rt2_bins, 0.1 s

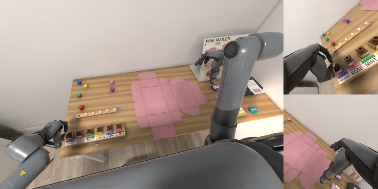R 436 -382 321, 0 0 -100, 100 0 0, 96, tips 17 -13 122, 29 106 123, 6 107 125, -18 107 121. L 376 340 89, 1 1 -100, -100 3 -1, 2, tips 17 -32 108, 25 -56 109, 6 -45 63, -13 -42 57. Base. Camera 119 -15 712, 54 -12 -83, -21 -98 0

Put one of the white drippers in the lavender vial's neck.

0 128 128 128 128 128 128 0 128 128 128 128 128 128 128 128 128 128 128 128 128 128 127 128 128 128 255 128 128 128 128 128 128 128 128 128 128 128 128 128 128 128
